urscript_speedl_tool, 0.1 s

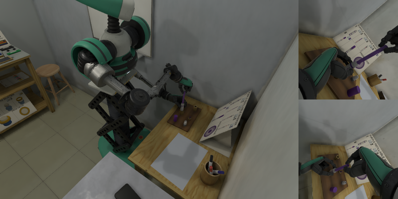R 243 701 881, 9 100 0, 97 -8 24, 1, tips 16 35 124, 17 56 126, 6 45 62, -10 43 56, -22 42 51. L 248 833 888, 25 0 -97, -97 -1 -25, 16, tips 15 -28 124, 24 -59 126, 6 -60 126, -10 -43 56, -22 -42 51. Base. Camera 916, 1 66 75, 100 -1 0

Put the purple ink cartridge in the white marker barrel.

speedl(in_tool([0.008, -0.003, 0.130, 0.00, 0.00, 0.00]), a=5) # right
rq_move(255) # right
set_thumb([0.000, 0.000, 0.000]) # right
set_index([0.000, 0.000, 0.000]) # right
set_middle([0.000, 0.000, 0.000]) # right
set_ring([0.000, 0.000, 0.000]) # right
set_little([0.000, 0.000, 0.000]) # right
speedl(in_tool([0.000, 0.000, 0.000, 0.00, 0.00, 0.00]), a=5) # left
rq_move(252) # left
set_thumb([0.000, 0.000, 0.000]) # left
set_index([0.000, 0.000, 0.000]) # left
set_middle([0.000, 0.000, 0.000]) # left
set_ring([0.000, 0.000, 0.000]) # left
set_little([0.000, 0.000, 0.000]) # left
set_base([0.000, 0.000, 0.00])
